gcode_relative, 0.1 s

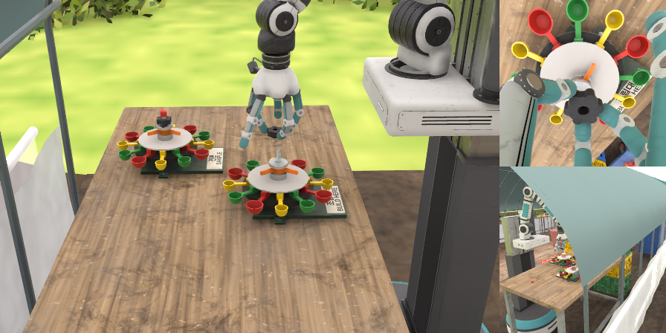R 400 143 175, 0 0 -100, -91 42 0, 32, tips 0 -24 145, 89 -29 145, 14 20 146, -14 20 146, -96 -32 142. Base. Camera 462 1385 722, 0 -89 -46, -100 1 -1

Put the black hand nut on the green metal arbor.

G91 G1 X-1.8 Y5.6 Z-1.6 A0.1 B0.0 C8.2 S17.0
